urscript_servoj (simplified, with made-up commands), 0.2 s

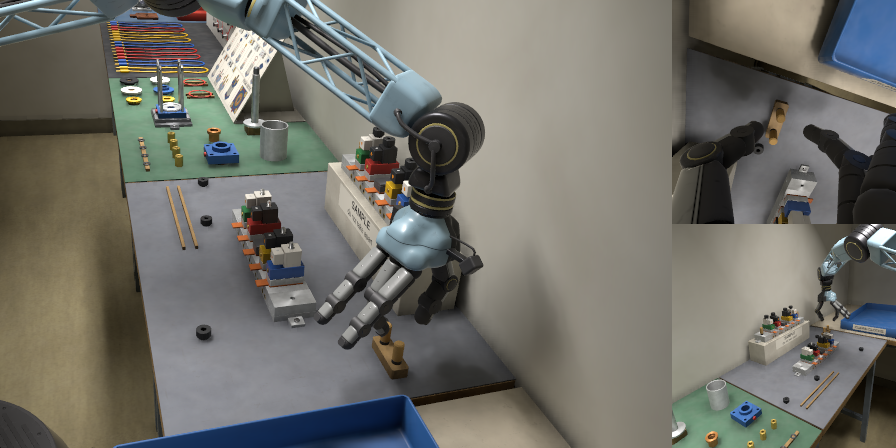R joints 36 67 -38 57 34 69 119, 577 -696 103, -8 2 -100, -99 14 8, 53, tips 0 -40 176, 30 125 157, 0 37 178, -30 124 157. Torso joints 530. Camera -73 -1199 681, 62 63 -47, 74 -66 9
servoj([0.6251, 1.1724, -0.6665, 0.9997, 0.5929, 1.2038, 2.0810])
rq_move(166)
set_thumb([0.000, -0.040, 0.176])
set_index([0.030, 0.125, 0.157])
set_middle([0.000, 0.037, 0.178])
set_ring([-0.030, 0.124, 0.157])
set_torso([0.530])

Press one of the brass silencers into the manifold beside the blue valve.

servoj([0.6230, 1.1990, -0.6601, 1.0000, 0.5955, 1.1719, 2.0776])
rq_move(190)
set_thumb([0.000, -0.034, 0.176])
set_middle([0.000, 0.031, 0.178])
